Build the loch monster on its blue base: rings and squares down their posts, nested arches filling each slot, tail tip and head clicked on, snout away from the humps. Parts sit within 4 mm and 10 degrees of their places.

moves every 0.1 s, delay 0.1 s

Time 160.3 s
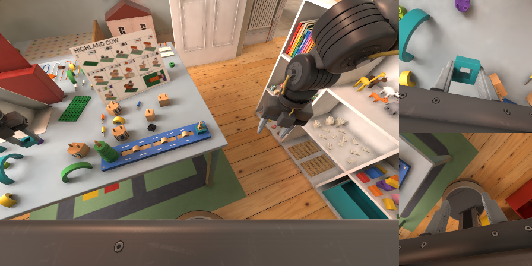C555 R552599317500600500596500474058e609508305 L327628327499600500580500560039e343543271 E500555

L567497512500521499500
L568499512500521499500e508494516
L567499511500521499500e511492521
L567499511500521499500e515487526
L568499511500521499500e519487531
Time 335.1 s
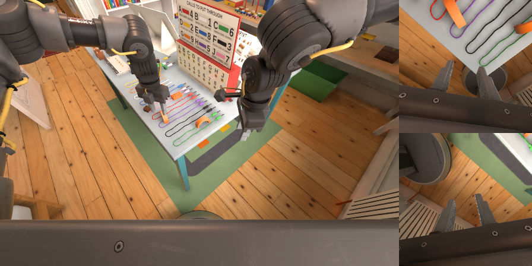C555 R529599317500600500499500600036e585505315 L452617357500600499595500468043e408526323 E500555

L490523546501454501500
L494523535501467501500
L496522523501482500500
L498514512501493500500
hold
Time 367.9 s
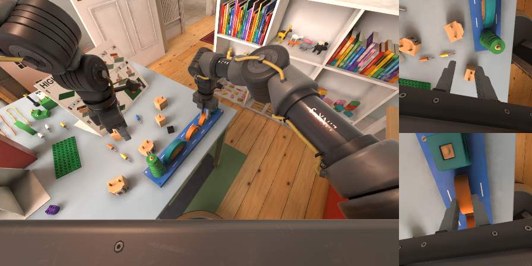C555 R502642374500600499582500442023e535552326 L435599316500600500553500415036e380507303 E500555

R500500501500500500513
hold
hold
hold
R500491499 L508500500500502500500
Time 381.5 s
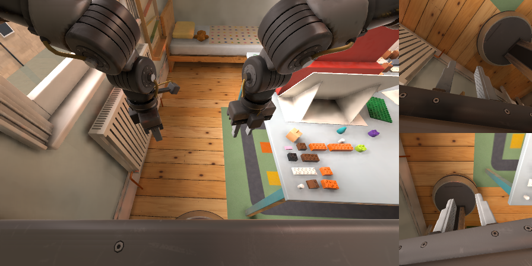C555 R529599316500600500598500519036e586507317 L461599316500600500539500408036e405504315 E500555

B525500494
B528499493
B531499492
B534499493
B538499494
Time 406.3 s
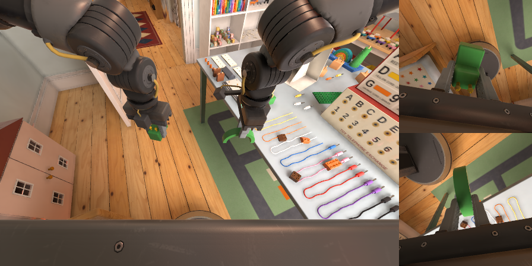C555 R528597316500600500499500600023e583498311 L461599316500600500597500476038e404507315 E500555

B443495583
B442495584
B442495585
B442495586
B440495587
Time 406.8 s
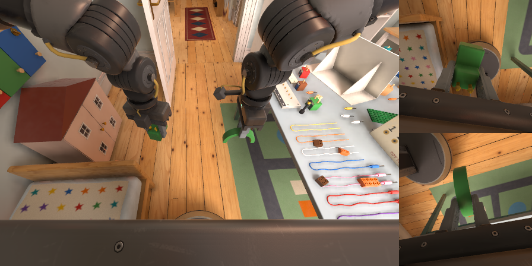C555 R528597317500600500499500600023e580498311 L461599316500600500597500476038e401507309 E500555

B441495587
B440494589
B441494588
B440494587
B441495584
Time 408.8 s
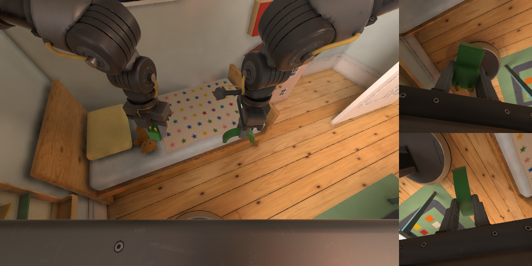C555 R528597317500600500499500600023e583498311 L461599316500600500597500476038e404507315 E500555

R501500499 B464498547
B467498545
B470498541
R501500501 L501500501 B472499536
B474499531
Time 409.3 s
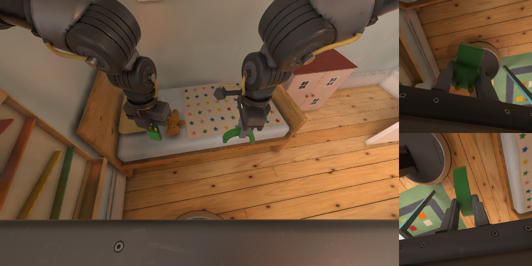C555 R529597316500600500499500600023e583498311 L461599316500600500597500476038e404507315 E500555

B477499529
B480499525
L501500501 B483500522
B485500519
B488500516
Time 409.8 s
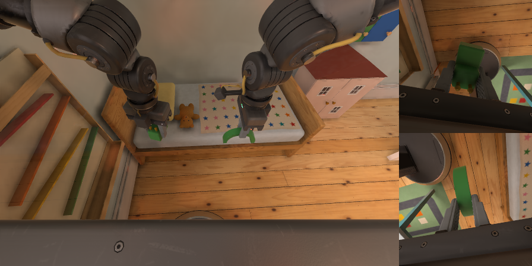C555 R529597316500600500499500600023e582498311 L461599316500600500597500476038e404506314 E500555

R501500500 B491500513
R501500500 B494500509
B497500506
hold
hold
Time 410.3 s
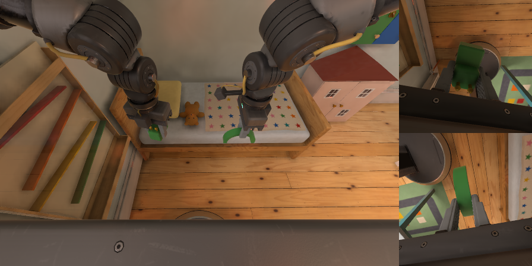C555 R529597316500600500499500600023e583498311 L461599316500600500597500476038e404506315 E500555

hold
hold
hold
hold
hold
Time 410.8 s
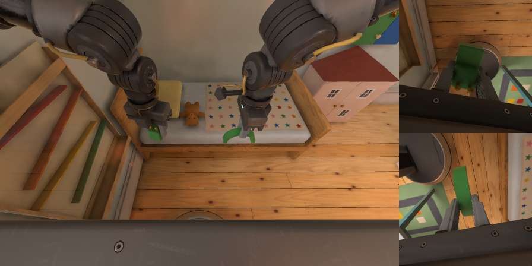C555 R529597316500600500499500600023e583498311 L461599316500600500597500476038e404506315 E500555

hold
B498500500
B495500500
B491500499
B488500498
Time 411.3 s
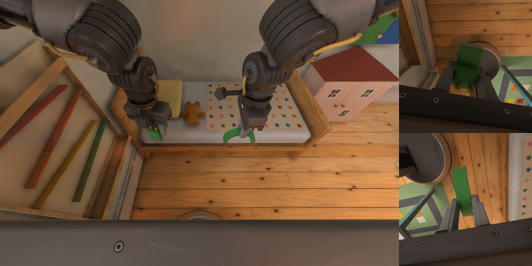C555 R529597316500600500499500600023e583498311 L461599316500600500597500476038e404506314 E500555

B484500498
B481500498
B477500498
B474500497
B470500497
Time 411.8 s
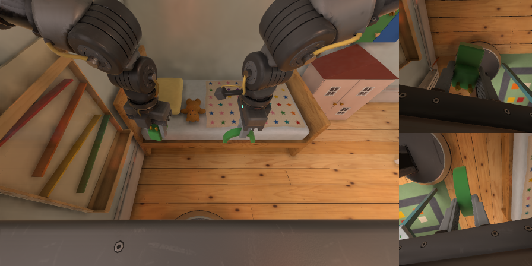C555 R529597316500600500499500600023e583498311 L461599316500600500597500476038e404506315 E500555

B467500497
B464500497
B461501497
B458501498
B455501499
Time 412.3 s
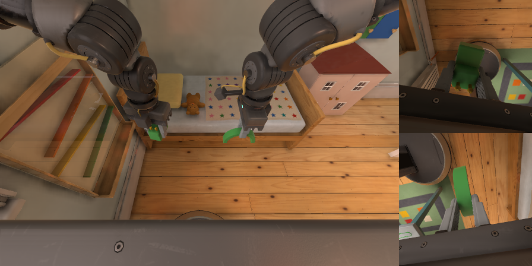C555 R529597316500600500499500600023e583498313 L461599316500600500597500476038e404506317 E500555

B452501501
B449500501
B446500501
B445501500
B442501500
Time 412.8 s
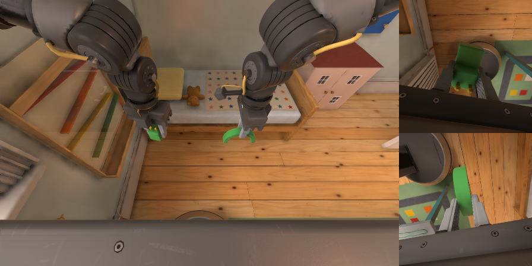C555 R529597316500600500499500600023e583498311 L461599316500600500597500476038e404506315 E500555

B439500502
B436500503
B435500501
B434500501
B431500501
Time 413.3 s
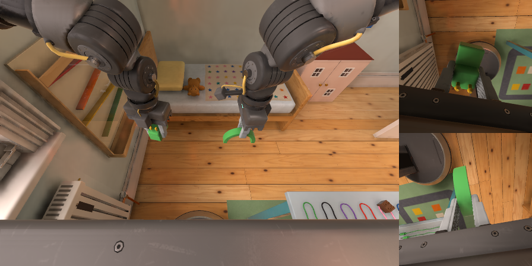C555 R529597316500600500499500600023e583498311 L461599316500600500597500476038e404507315 E500555

B431500501
B428500501
B427500501
B425500501
B424500501
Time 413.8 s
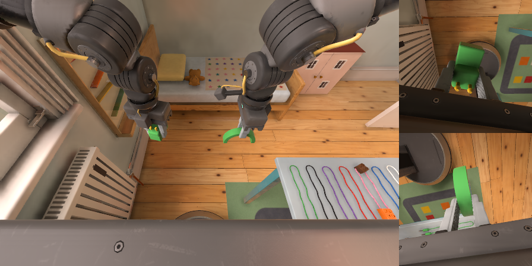C555 R529597316500600500499500600023e583498311 L461599316500600500597500476038e404506315 E500555

B424500501
B424500501
B423500501
B422500501
B422500501
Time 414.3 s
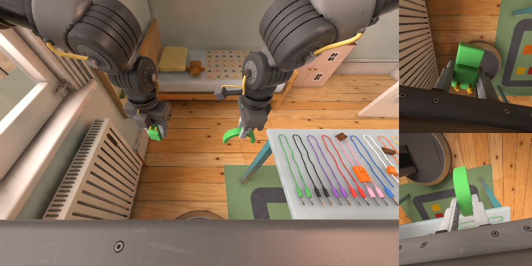C555 R529597316500600500499500600023e583498315 L461599316500600500597500476038e404506319 E500555

B422500501
B421500501
B423500500
B422500500
B423500501
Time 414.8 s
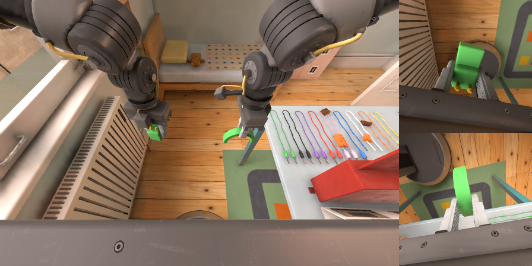C555 R529597316500600500499500600023e583498315 L461599316500600500597500476038e404506319 E500555

B424500501
B425500501
B426500501
B428500501
B429500501
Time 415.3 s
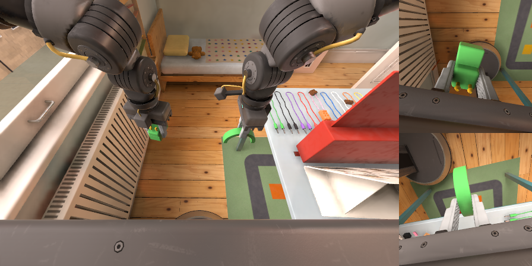C555 R529597317500600500499500600023e583498315 L461599316500600500597500476038e404507319 E500555

B429500501
B432500501
B433500501
B436500500
B438500500
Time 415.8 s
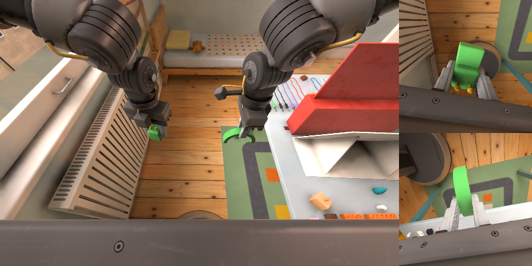C555 R529597317500600500499500600023e583498315 L461599316500600500597500476038e404507319 E500555

B439500501
B442500501
B444500501
B447500500
B449500500
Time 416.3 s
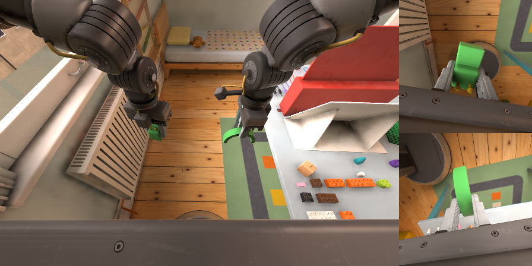C555 R529597317500600500499500600023e583498311 L461599316500600500597500476038e404507315 E500555

B453500500
B456500501
B458500501
B461500501
B465500500
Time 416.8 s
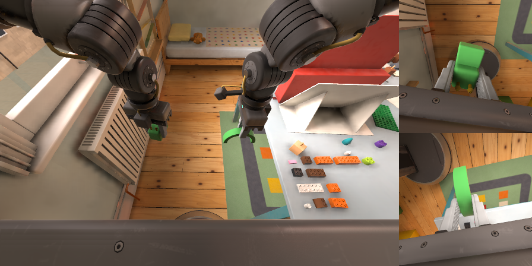C555 R529597316500600500499500600023e583498313 L461599316500600500597500476038e404506317 E500555

B467500500
B470500500
B475500500
B478500500
B481500500
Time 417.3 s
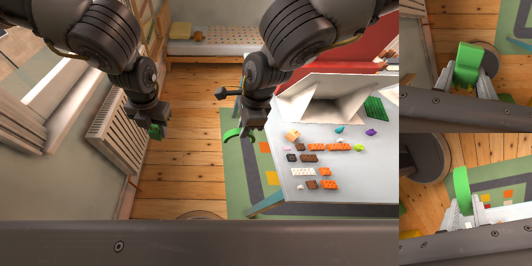C555 R529597317500600500499500600023e583498313 L461599316500600500597500476038e404507316 E500555

B485500501
B488500501
B492500500
B495500500
B498500499
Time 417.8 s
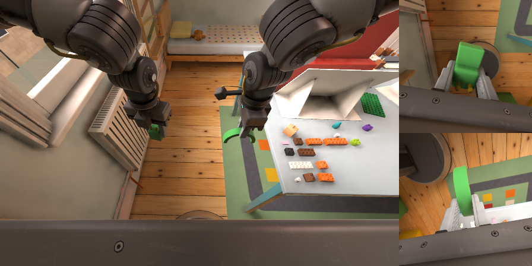C555 R529597317500600500499500600023e583498312 L461599316500600500597500476038e404507315 E500555

B500500495
B500500489
B498500483
B497500477
L501499499 B497500470
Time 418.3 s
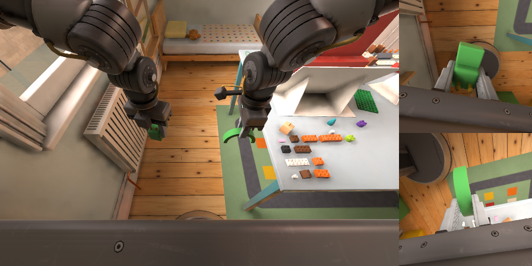C555 R529597316500600500499500600023e583498311 L461599316500600500597500476038e404506315 E500555

B497500464
R501500500 B496500458
L501500500 B496500453
B495500448
B495500444
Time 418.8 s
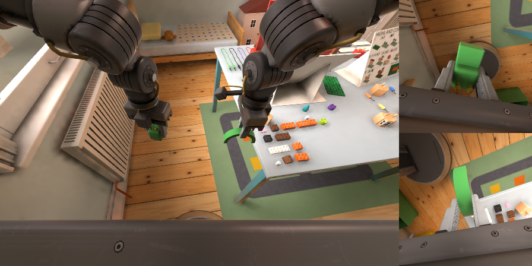C555 R529597316500600500499500600023e582498313 L461599316500600500597500476038e403506313 E500555

B494501438
B494501434
R501500500 B493501430
B493501426
L501499500 B492501423
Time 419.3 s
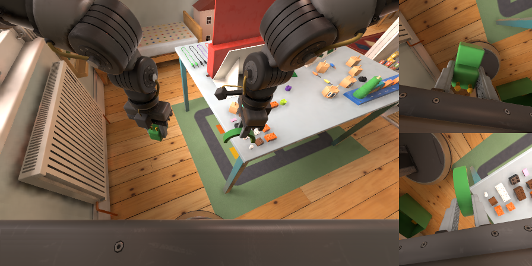C555 R529597316500600500499500600023e581498314 L461599316500600500597500476038e402506313 E500555

B492501420
B492501419
R500499499 B492501417
B492501414
B492501413
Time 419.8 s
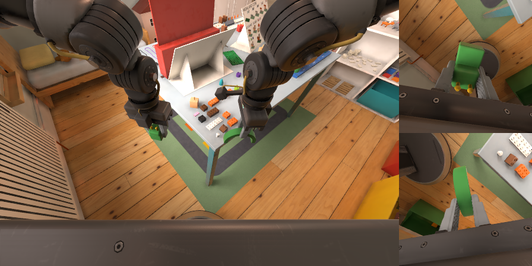C555 R529597316500600500499500600023e581498314 L462599316500600500597500476038e402506312 E500555

B492501413
B492501414
B492501413
B492501414
B492501417
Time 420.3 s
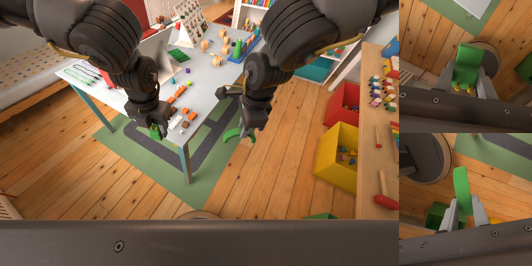C555 R529597316500600500499500600023e581498314 L462599316500600500597500476038e402506312 E500555

B492501418
B492501420
B493501422
B493501427
B494501430
